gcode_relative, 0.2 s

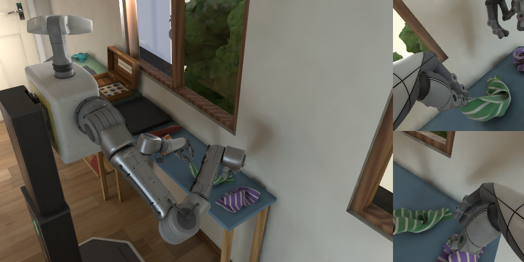R 546 -336 153, -9 33 -94, 96 26 0, 31, tips 15 27 134, 25 75 136, 7 74 135, -11 43 71. L 493 -144 130, 46 -10 -88, -86 20 -47, 0, tips 17 -42 136, 26 -52 135, 7 -52 136, -11 -46 60. Base. Camera -283 -1148 1137, 52 65 -56, 79 -61 3

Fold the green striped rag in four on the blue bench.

T1 G91 G1 X0.0 Y0.0 Z0.0 A0.0 B0.0 C0.0 S30.6
T2 G91 G1 X12.7 Y11.8 Z23.7 A0.1 B2.1 C-1.0 S0.0
